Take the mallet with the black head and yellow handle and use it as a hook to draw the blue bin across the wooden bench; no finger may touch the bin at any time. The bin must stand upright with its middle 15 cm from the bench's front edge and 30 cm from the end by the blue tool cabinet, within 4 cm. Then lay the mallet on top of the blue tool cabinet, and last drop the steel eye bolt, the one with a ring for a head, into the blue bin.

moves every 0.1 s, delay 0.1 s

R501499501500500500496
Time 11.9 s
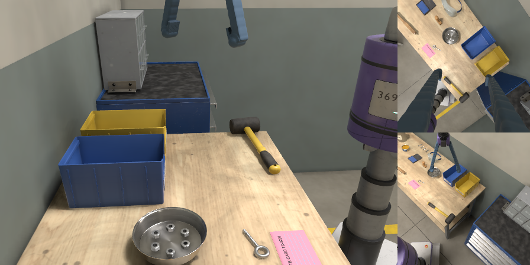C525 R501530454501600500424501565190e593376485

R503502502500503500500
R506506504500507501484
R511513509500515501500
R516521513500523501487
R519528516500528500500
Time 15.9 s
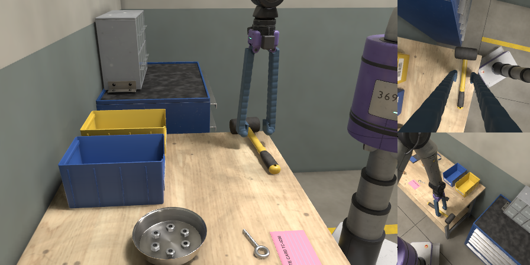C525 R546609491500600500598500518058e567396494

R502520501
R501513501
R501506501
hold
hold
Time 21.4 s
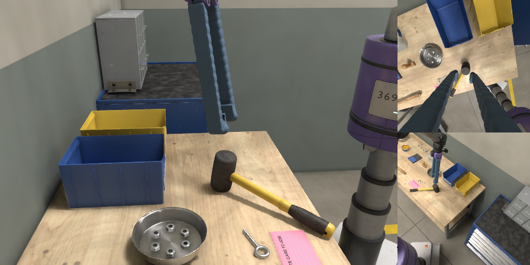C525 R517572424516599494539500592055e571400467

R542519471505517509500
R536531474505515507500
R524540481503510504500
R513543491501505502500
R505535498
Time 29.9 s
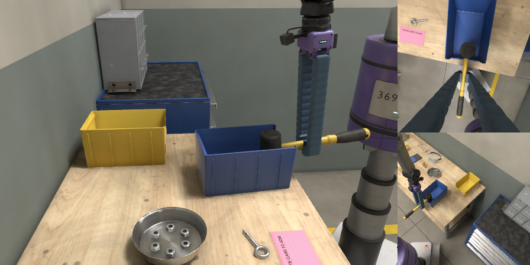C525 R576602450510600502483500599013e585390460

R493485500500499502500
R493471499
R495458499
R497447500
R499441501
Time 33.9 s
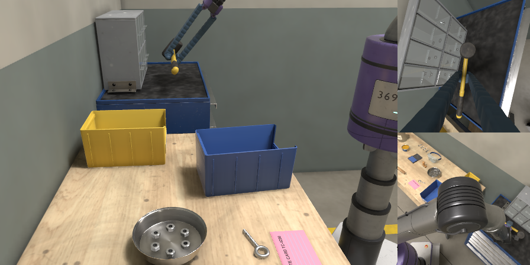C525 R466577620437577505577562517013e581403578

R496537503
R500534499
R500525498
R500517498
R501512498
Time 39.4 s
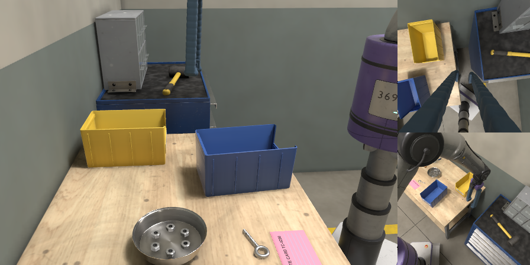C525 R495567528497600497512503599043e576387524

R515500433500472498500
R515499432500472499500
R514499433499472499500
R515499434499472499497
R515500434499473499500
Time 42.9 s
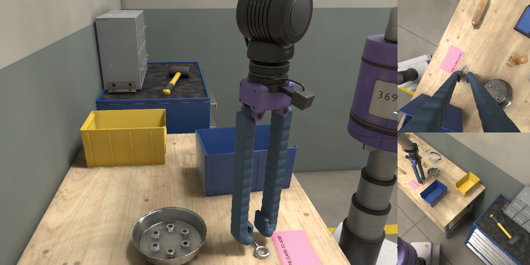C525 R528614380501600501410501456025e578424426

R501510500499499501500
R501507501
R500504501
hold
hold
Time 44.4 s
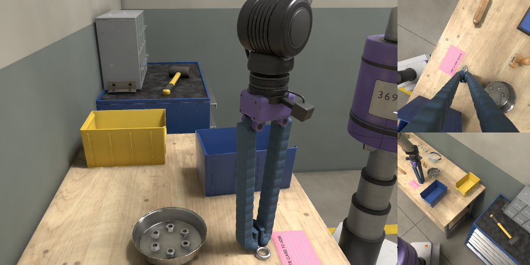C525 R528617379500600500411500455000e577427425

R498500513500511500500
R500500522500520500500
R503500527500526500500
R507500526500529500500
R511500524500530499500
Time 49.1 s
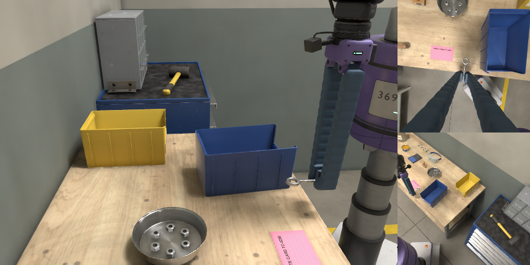C525 R569598408500600499493501600006e599393439

R474452507
R470457515
R467469528
R465481538
R467493546
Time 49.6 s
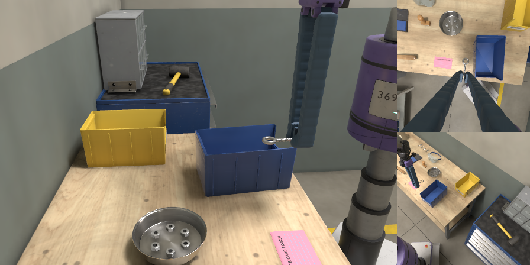C525 R554575414501600499492501600006e602381455

R469501549
R473504546
R476504541
R483503530
R490502518
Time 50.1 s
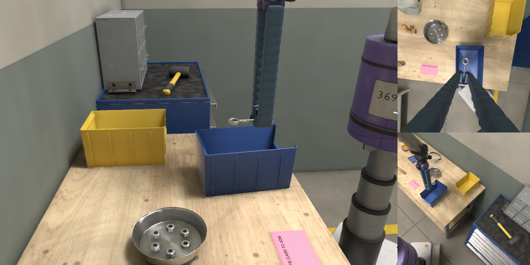C525 R538575438501600498493502600006e592381470

R497501508
R500499502
hold
hold
hold
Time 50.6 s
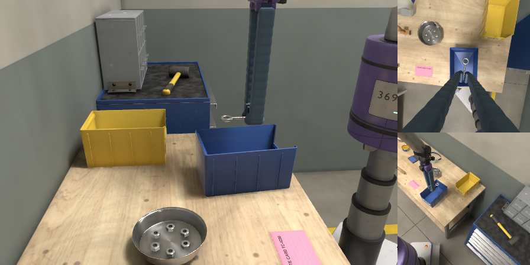C525 R535575442500600500492500600006e591382471

hold
R501505501
R501512501
R500523500
R500533500
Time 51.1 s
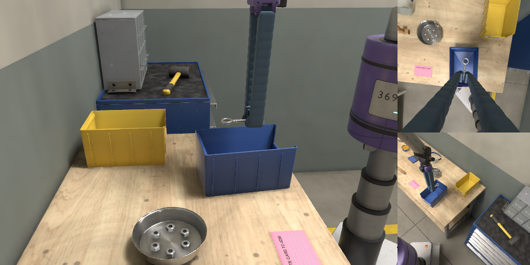C525 R535578442500600500492500600006e589383470

R500539500
R500540500
R501539501
R501536501
R501526500
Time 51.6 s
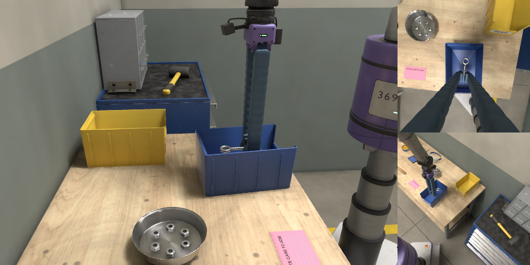C525 R535599442501600500492500600006e576397464

R501515500
R501506501
hold
hold
hold
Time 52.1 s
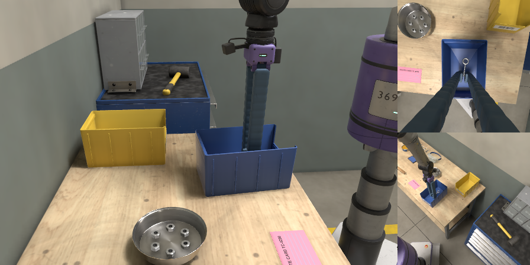C525 R535608442500600500492500600006e572402461

R501498501500500500512
hold
hold
hold
R500495500
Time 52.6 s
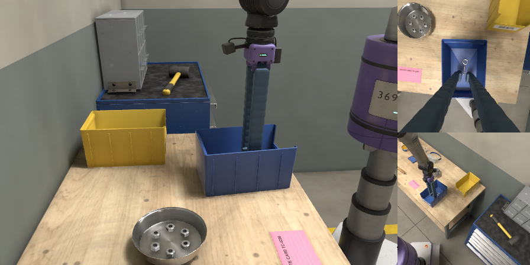C525 R535608442500600500492500600018e572402461

R500488500
R501475500
R501461501
R501449501
R500442501
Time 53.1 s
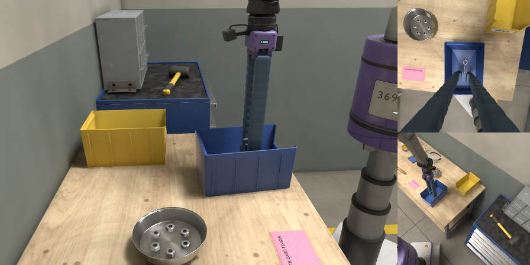C525 R535598442500600500492500600018e578395464

R500440501500500499525
R501439501
R501441501501500499538
R501446501
R500457500501500499510
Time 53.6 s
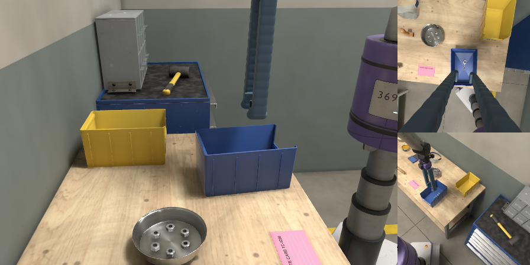C525 R535567442499600499492501600060e597377474

R500471500
R500485500
R500494500
R500498501
hold
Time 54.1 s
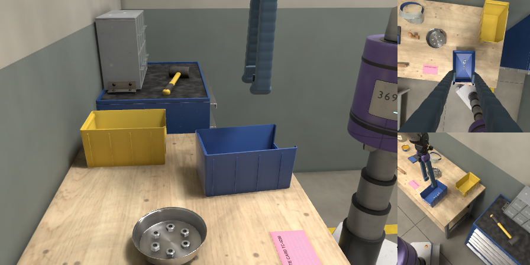C525 R535553442500600500492500600070e604372477

hold
hold
hold
hold
hold
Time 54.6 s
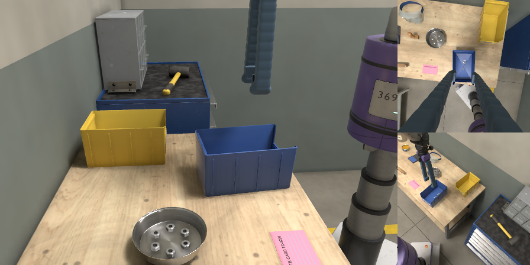C525 R535553442500600500492500600070e604372477

hold
hold
hold
hold
hold
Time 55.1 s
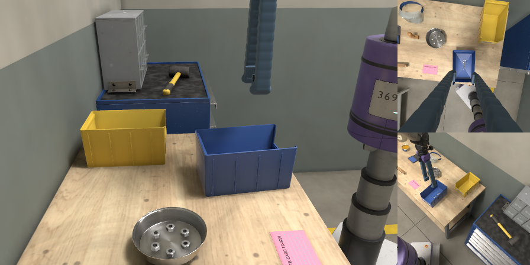C525 R535553442500600500492500600070e604372477

done
